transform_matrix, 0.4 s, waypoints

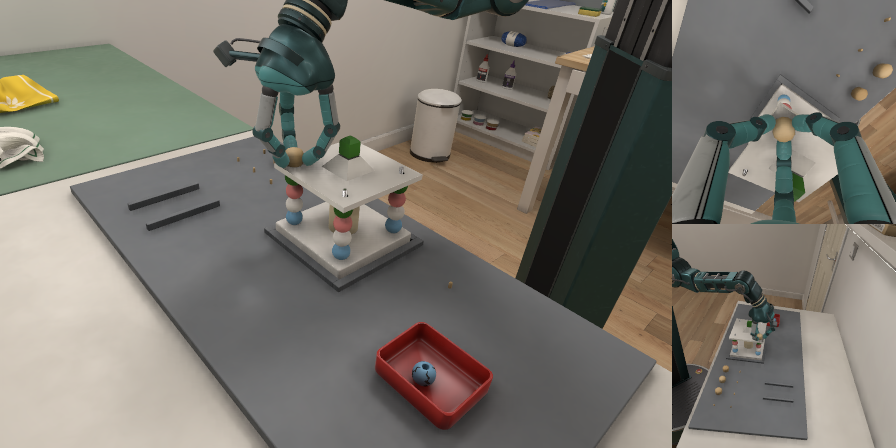R 478 253 153, 1 0 -100, -67 -74 0, 22, tips 0 -20 152, 17 10 152, -16 10 152. Base. Camera 425 835 429, -1 -83 -56, -100 -2 5
matrix: 0.739 -0.674 0.005 0.478 -0.674 -0.739 -0.001 0.253 0.005 -0.002 -1.000 0.153; gripper: 0.022; thumb: 0.000 -0.020 0.152; index: 0.017 0.010 0.152; middle: -0.016 0.010 0.152
base: 0.000 0.000 0.000

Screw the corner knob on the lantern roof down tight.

matrix: 0.812 -0.583 0.006 0.479 -0.583 -0.812 0.000 0.252 0.005 -0.003 -1.000 0.153; gripper: 0.033; thumb: 0.000 -0.026 0.152; index: 0.022 0.013 0.152; middle: -0.022 0.014 0.152
